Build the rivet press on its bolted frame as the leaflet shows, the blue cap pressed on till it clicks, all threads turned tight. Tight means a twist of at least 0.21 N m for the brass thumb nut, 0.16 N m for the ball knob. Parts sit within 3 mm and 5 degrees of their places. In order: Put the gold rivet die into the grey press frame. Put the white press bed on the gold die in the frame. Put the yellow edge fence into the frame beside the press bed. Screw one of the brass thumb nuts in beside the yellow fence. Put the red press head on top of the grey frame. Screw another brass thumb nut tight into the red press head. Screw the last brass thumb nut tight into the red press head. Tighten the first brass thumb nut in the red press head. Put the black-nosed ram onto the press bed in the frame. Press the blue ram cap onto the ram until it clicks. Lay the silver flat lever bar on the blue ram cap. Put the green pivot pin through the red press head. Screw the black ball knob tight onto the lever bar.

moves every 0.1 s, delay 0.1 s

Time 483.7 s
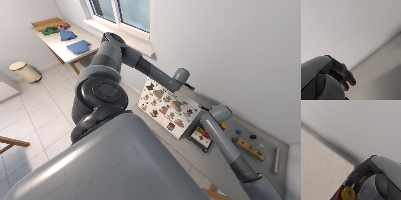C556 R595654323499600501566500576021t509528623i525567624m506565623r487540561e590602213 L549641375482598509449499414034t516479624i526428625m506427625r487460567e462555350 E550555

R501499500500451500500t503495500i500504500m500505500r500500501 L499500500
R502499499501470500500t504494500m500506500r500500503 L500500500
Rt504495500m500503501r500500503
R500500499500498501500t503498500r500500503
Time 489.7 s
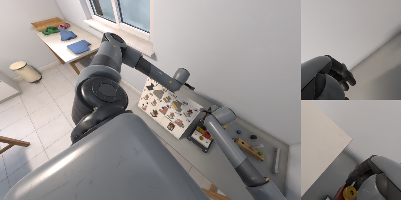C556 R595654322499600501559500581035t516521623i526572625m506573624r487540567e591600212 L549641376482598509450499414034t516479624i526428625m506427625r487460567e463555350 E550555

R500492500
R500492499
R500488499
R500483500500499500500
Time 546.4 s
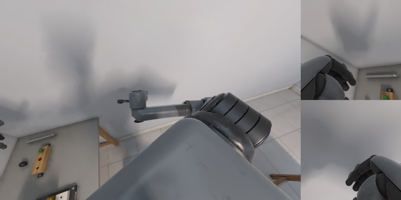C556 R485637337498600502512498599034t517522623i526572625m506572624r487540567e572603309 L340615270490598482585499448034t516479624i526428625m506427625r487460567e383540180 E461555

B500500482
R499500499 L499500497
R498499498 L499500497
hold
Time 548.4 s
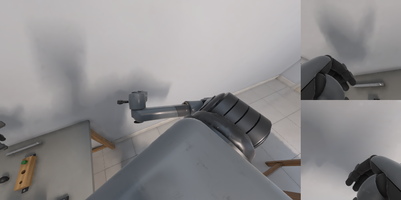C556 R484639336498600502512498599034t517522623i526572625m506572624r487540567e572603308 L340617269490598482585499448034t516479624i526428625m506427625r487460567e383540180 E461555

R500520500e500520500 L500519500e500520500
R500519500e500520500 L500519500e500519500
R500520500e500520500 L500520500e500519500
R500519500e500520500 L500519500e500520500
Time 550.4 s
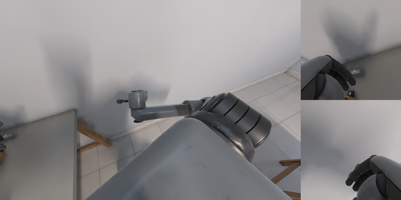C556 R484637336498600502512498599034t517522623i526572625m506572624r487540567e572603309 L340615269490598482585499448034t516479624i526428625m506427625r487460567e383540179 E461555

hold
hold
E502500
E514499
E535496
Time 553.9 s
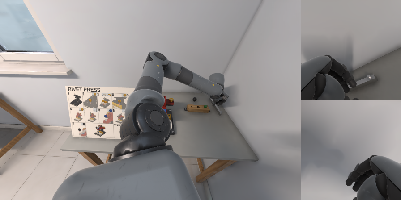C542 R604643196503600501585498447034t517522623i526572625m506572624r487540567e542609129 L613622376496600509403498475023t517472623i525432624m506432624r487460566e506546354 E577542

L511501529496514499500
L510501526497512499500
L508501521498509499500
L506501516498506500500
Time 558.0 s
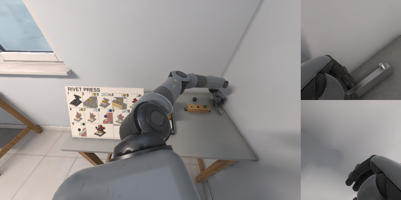C542 R604643196503600501585498447034t517522623i526572625m506572624r487540567e541609128 L625637388498600500400498505006t517462621i525440624m506440623r487459557e530563346 E577542

L500473499
L500472499
L499480499
L499490500
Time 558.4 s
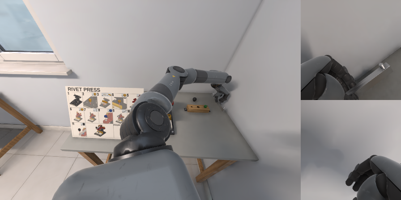C542 R604643196503600501585498447034t517522623i526572625m506572624r487540567e541609129 L626627388499600501400499504006t517462621i525440624m506440623r487458557e528558348 E577542

hold
hold
hold
L498497495
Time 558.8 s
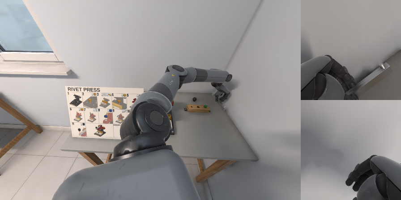C542 R604643196503600501585498447034t517522623i526572625m506572624r487540567e541609129 L625626388499600500400499504006t517462621i525440624m506440623r487458557e527557349 E577542

L495495489
L491494484
L488493480
L485492475e475481507
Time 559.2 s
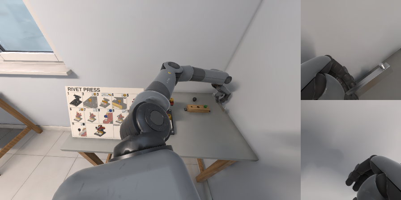C542 R604643196503600501585498447034t517522623i526572625m506572624r487540567e541609129 L623625383499600501400499504006t517462621i525440624m506440623r487458557e522554351 E577542

L483491472
L482490471
L484491473
L486493477
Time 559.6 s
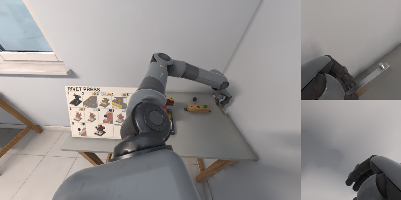C542 R604642196503600501585498447034t517522623i526572625m506572624r487540567e542609129 L616621371499600501400499504006t517462621i525440624m506440623r487458557e511546354 E577542

L490494482
L495496490
L498498496
hold
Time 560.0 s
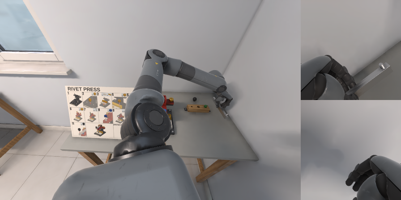C542 R604642196503600501585498447034t517522623i526572625m506572624r487540567e542609129 L612619365499600501400499504006t517462621i525440624m506440623r487458557e505543354 E577542

hold
B500500501
B499500507
B498500518
B496500532
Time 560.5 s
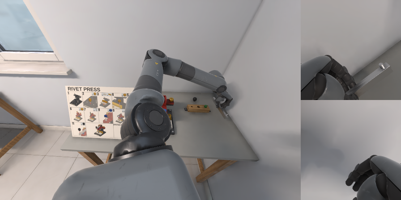C542 R604642196503600501585499447034t517522623i526572625m506572624r487540567e541609129 L612620365499600500400499504006t517462621i525440624m506440623r487458557e505543354 E577542

R499499501 L498498502 B494500545
L497498502 B492500555
B491500563
R500499500 B491499569
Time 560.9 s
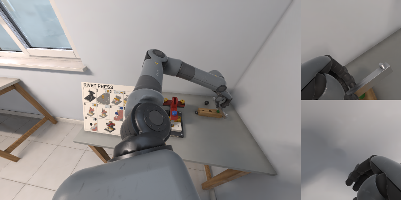C542 R604642196503600501585499447034t517522623i526572625m506572624r487540567e541609129 L612619365498600500400498504006t517462621i525440624m506440623r487458557e504543354 E577542

L499498500 B490499575
Lt505472486r500499500 B489499577
B489499578
B490499576
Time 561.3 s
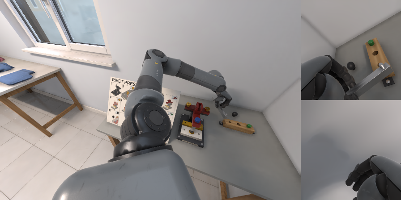C542 R604642196502600501585499447034t517522623i526572625m506572624r487540567e542609129 L612620366498600500400498504006t517462621i525440624m506440623r487458557e504543354 E577542

B490499571
B491499564
B492499555
B494499546
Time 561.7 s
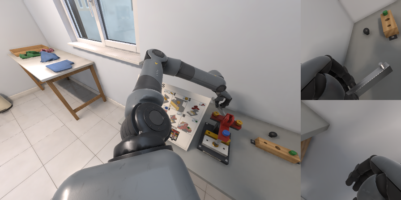C542 R604642196503600501585498447034t517522623i526572625m506572624r487540567e543609130 L612619366499600500400499504006t518462621i525440624m506440623r486457557e502543354 E577542

L501499498 B495500535
B497500523
R500501498 B499500510
L502498498
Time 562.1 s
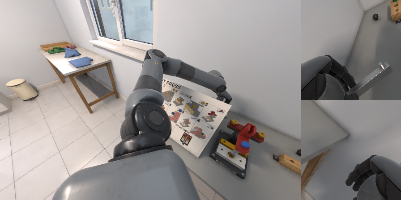C542 R604642196503600501585498447034t517522623i526572625m506572624r487540567e542609129 L612620365499600500400499504006t518462621i525440624m506440623r486457557e505543354 E577542

hold
hold
hold
hold
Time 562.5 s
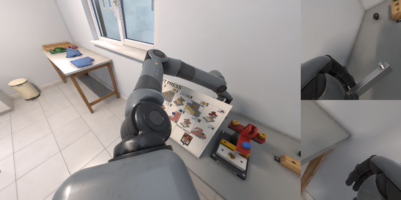C542 R604642196503600501585499447034t517522623i526572625m506572624r487540567e541609129 L612619365499600500400499504006t518462621i525440624m506440623r486457557e505543354 E577542

E495501
E477502
E447504
E413506
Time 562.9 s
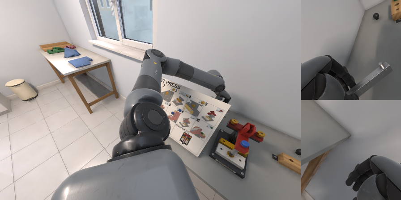C542 R605642199503600501586498449034t517522623i526572625m506572624r487540567e544608130 L609619368499600500400499502006t518462621i525440624m506440623r486457557e502543354 E575542

E383508
E364510
E357510
E362510
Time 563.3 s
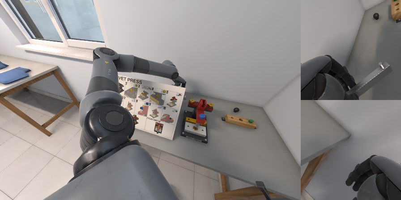C544 R607641246502600502600498491034t517522623i526572625m506572624r487540567e581608158 L538619401499600500409499459006t518462621i525440624m506440623r486457557e447542343 E550543

E380509
E410507
E446504
hold
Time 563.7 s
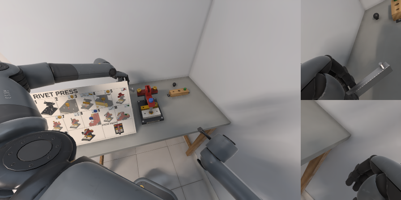C547 R579640301500600503589498546034t517522623i526572625m506572624r487540567e606607214 L438618394499600499446499416006t518462621i525440624m506440623r486457557e393541296 E517546

hold
hold
hold
hold
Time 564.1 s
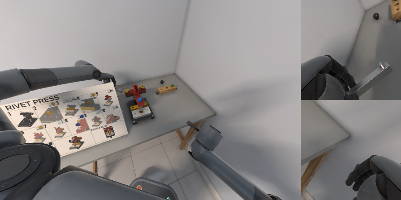C547 R575640306500600503586498551034t517522623i526572625m506572624r487540567e607607220 L428618390499600499451499413006t518462621i525440624m506440623r486457557e389541290 E514546

hold
L501492499500501500500
L502485499500502500500
L503476498500503500500
L506471494500505500500
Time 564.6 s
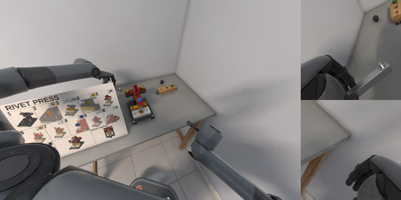C547 R575640306500600503586498551034t517522623i526572625m506572624r487540567e607607220 L429614390499600499449499414006t518462621i525440624m506440623r486457557e389540289 E514546

L513466490500507500500
L520466484500509500500
L528469478500512500500
L534475473500513500500
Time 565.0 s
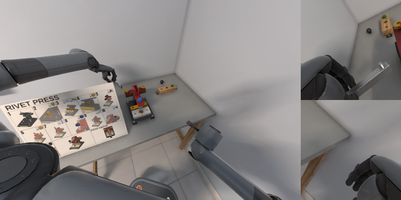C547 R575640306500600503586498551034t517522623i526572625m506572624r487540567e607607220 L436600385499600499439499421006t518462621i525440624m506440623r486457557e388537286 E514546

L538481471500514500500
L540486470500515500500
L540489469499515500500
L540489469499515499500
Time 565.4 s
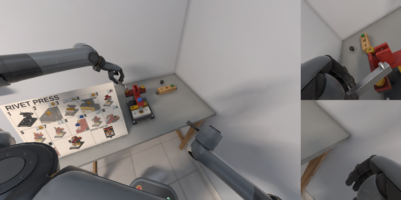C547 R575640306500600503586498551034t517522623i526572625m506572624r487540567e607607220 L452593372498600500424499436006t518462621i525440624m506440623r486457557e387534283 E514546

L540489469500515499500
L540490469500514500500
L539490470499512500500e505496507
L536491473499510500500
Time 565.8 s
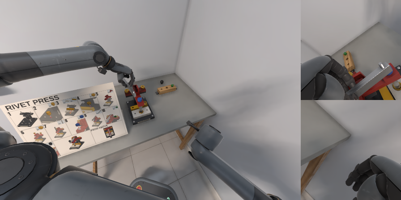C547 R575640306500600503586498551034t517522623i526572625m506572624r487540567e607607220 L469589359498600500412499453006t518462621i525440624m506440623r486457557e388533284 E514546

L531493477500508499500
L525497480500506499500
L517502486500504500500i499518493m500513494
L510506491500503500500
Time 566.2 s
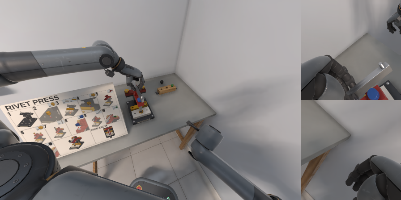C547 R575640306500600503586498551034t517522623i526572625m506572624r487540567e607607220 L482587350499600500407499463006t518462621i525440624m506440623r486457557e390532287 E514546

L505505496
hold
hold
hold
L500500501497500504500
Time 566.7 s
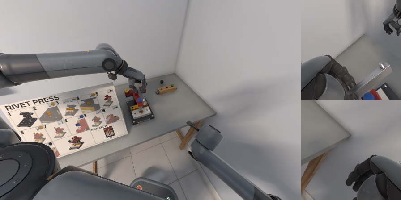C547 R575640306500600503586498551034t517522623i526572625m506572624r487540567e607607220 L484589348499600500406499465006t518462621i525440624m506440623r486457557e390533288 E514546

L501501503494501509500
L502502504493501511500
L501502504494501510500
L500502502496500506500
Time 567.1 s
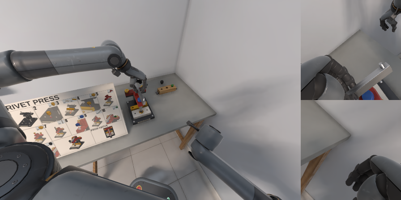C547 R575640306500600503586498551034t517522623i526572625m506572624r487540567e607607220 L484590349488599493407487467006t518462621i525440624m506440623r486457557e394534294 E514546

L500502500499500502500
L500502499500501500500
L501501499500503500500
L501499500501504499500
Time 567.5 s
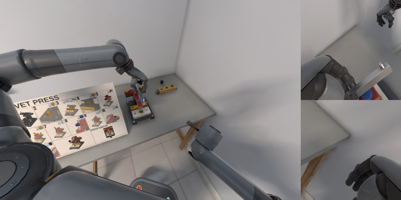C547 R575640306500600503586498551034t517522623i526572625m506572624r487540567e607607220 L483592350483598490407480468006t518462621i525440624m506440623r486457557e396535297 E514546

L500499500502503496500
L498499499503502493500
L497500498503501490500
L496501498504499488500
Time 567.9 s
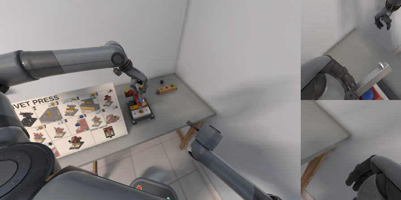C547 R575640306500600503586499551034t517522623i526572625m506572624r487540567e607607220 L483592350488599493405486472006t518462621i525440624m506441623r486457557e395535295 E514546

L496502498504498489500
L498501498502499493500
hold
hold
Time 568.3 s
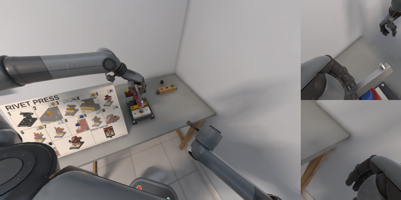C547 R575640306500600503586498551034t517522623i526572625m506572624r487540567e607607220 L483593349502600498405502470006t518462621i525440624m506440623r486457557e390535289 E514546

L500499500500499500500
L500499500
hold
hold
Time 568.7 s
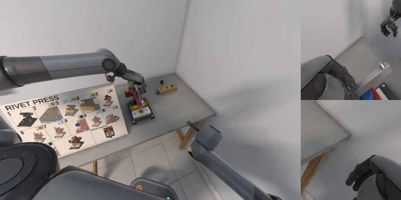C547 R575640306500600503586498551034t517522623i526572625m506572624r487540567e607607220 L483593349503600498405502469006t518462621i525440624m506440623r486457557e390535288 E514546

hold
hold
L501499499
Lt504473487i498519492
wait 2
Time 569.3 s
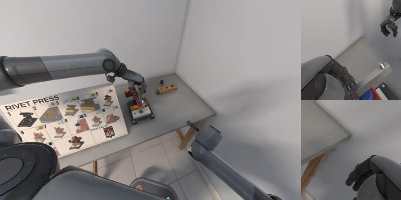C547 R575640306500600503586498551034t517522623i526572625m506572624r487540567e607607220 L483593349503600498405502469006t518462621i525440624m506441623r486457557e390535288 E514546

L500501500500500499500
L499504500501499498500
L499507500
L500507499
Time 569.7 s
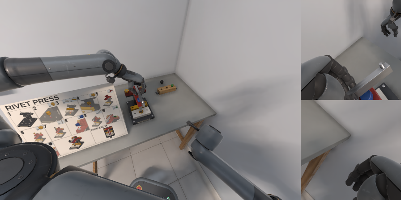C547 R575640306500600503586498551034t517522623i526572625m506572624r487540567e607607220 L483594349504600498405503469006t518463621i525440624m506441623r486457557e390535288 E514546

L501505499
L500503500
L500501500
hold
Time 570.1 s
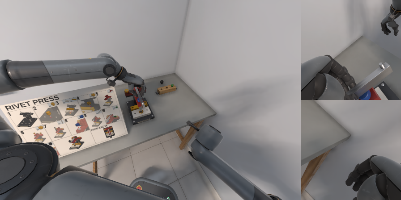C547 R575640306500600503586498551034t517522623i526572625m506572624r487540567e607607220 L483597349505600499405504469006t518463621i525440624m506441623r486457557e390536288 E514546

hold
L500500499t503479491i499514494m500510495
Lt501493498i500505499m500504499
Lt500501500i500499500m500499500
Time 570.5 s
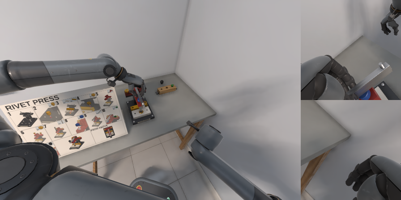C547 R575640306500600503586498551034t517522623i526572625m506572624r487540567e607607220 L483597349505600499405504469006t518463622i525440624m506441623r486457557e390536288 E514546

Lt500501500
L500500500t500501500i500498500m500498500
Lt500502500i500498500m500498500
Li500498500m500498500
hold
